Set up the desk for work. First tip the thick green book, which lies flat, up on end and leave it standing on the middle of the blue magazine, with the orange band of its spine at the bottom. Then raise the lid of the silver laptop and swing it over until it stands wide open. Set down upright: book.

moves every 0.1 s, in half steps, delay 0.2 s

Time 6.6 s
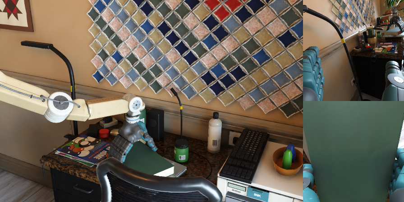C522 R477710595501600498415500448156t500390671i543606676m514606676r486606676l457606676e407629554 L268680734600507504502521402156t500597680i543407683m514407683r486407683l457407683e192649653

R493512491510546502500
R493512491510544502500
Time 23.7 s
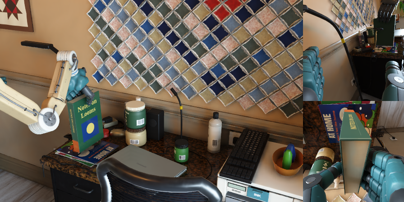C522 R410663658513592537416491553037t500464680i543527683m514527683r486527683l457527683e385650568 L267680734600507504502521402156t500597680i543407683m514407683r486407683l457407683e192649652

R502500496497500501500
R501512498495500502500
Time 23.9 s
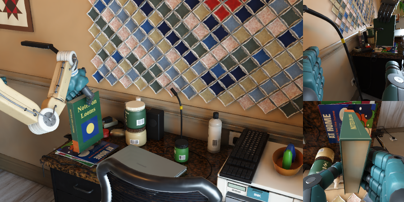C522 R410663658513592537416491553037t500464680i543527683m514527683r486527683l457527683e385650568 L268680734600507504502521402156t500597680i543407683m514407683r486407683l457407683e192649652

R501516498495500502500
R501512498497500501500
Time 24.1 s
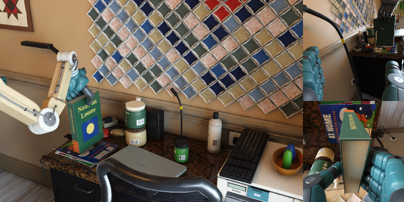C522 R410664658513592536416491553037t500464680i543527683m514527683r486527683l457527683e385650568 L267680734600507504502521402156t500597680i543407683m514407683r486407683l457407683e192649652

R499506497
R498504495
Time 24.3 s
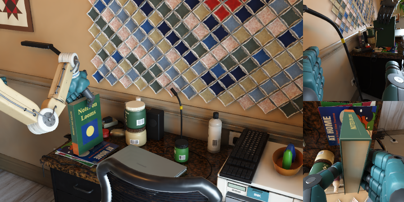C522 R410667658511594534416491553037t500464680i543527683m514527683r486527683l457527683e384650569 L268680734600508504502521402156t500597680i543407683m514407683r486407683l457407683e192649652

hold
hold
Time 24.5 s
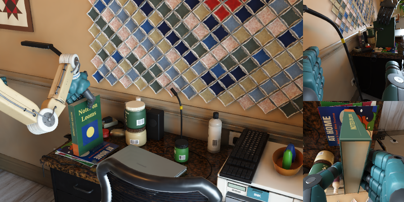C522 R410668658511594534416491553037t500464680i543527683m514527683r486527683l457527683e384651569 L268680734600507504502521402156t500597680i543407683m514407683r486407683l457407683e192649652

hold
R500512496t500510498i500496499m500496499r500496499l500496499
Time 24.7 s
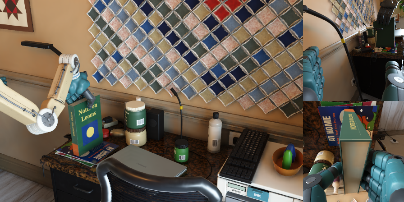C522 R410668658512593534416491553037t500464680i543526683m514526683r486526683l457526683e383651569 L267680734600507504502521402156t500597680i543407683m514407683r486407683l457407683e192649652

Rt500500501i500501500m500501500r500501500l500501500
Rt500499500
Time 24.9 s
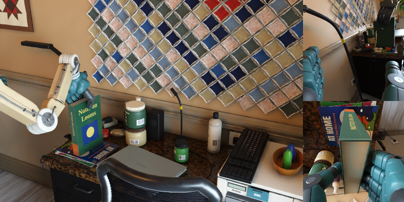C522 R410668658512594533416491553037t500464680i543526683m514526683r486526683l457526683e383651569 L267680734600507504502521402156t500597680i543407683m514407683r486407683l457407683e192649652

Rt500498500i500502500m500502500r500502500l500502500
R500508496499500502500i500502500m500502500r500502500l500502500
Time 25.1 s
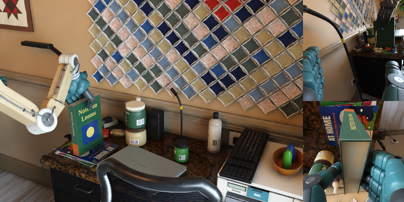C522 R410668658512593534416492553038t500463680i543527683m514527683r486527683l457527683e383651569 L267680734600507504502521402156t500597680i543407683m514407683r486407683l457407683e192649652

Rt500498500i500503500m500503500r500503500l500503500
Rt500491500i500512500m500512500r500512500l500512500
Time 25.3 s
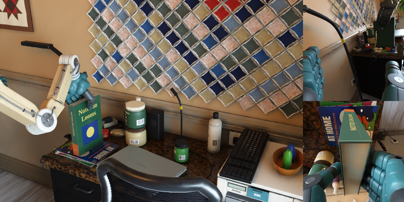C522 R410669659512594533416492553041t500461680i543528683m514528683r486528683l457528683e383651569 L267680734600507504502521402156t500597680i543407683m514407683r486407683l457407683e192649652

Rt500484499i500517500m500517500r500517500l500517500
Rt500478499i500520500m500520500r500520500l500520500
